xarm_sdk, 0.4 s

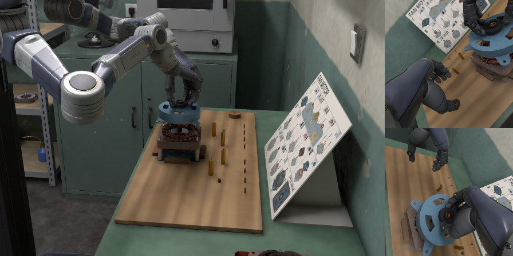R 487 0 182, 0 0 -100, 68 73 0, 35, tips 15 22 124, 21 72 126, 4 72 125, -13 65 122, -28 67 109. L 478 174 159, 0 -6 -100, -94 34 -2, 56, tips 15 -11 124, 21 -82 125, 4 -82 125, -13 -82 122, -27 -85 109. Base. Camera 635 -1278 643, -8 92 -39, 100 9 2
right.set_servo_cartesian([486.9, -0.3, 181.8, -179.7, 0.0, 137.1])
right.set_gripper_position(310)
right.move_thumb(14.9, 22.3, 124.3)
right.move_index(20.9, 72.1, 125.5)
right.move_middle(4.1, 72.3, 125.4)
right.move_ring(-12.8, 65.3, 121.8)
right.move_little(-27.6, 66.8, 109.5)
left.set_servo_cartesian([478.1, 174.4, 158.9, -178.6, -3.2, -110.2])
left.set_gripper_position(496)
left.move_thumb(15.2, -11.0, 124.1)
left.move_index(20.8, -81.7, 125.1)
left.move_middle(4.3, -82.4, 125.0)
left.move_ring(-12.9, -82.4, 121.8)
left.move_little(-27.4, -84.5, 109.2)
base.move(0.0, 0.0, 0.0)

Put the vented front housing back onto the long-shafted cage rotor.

right.set_servo_cartesian([486.7, -0.1, 154.8, -179.8, 0.1, 137.0])
right.set_gripper_position(177)
right.move_thumb(17.2, 45.2, 118.4)
right.move_index(20.2, 56.6, 121.9)
right.move_middle(4.1, 64.0, 123.2)
right.move_little(-27.6, 66.7, 109.5)
left.set_servo_cartesian([478.0, 174.4, 158.9, -178.6, -3.2, -110.2])
left.set_gripper_position(492)
left.move_thumb(15.2, -11.2, 124.2)
left.move_index(20.7, -81.6, 125.1)
left.move_middle(3.6, -81.8, 125.2)
left.move_ring(-12.9, -81.9, 121.8)
left.move_little(-27.4, -84.7, 109.2)
base.move(0.0, -0.1, 0.0)
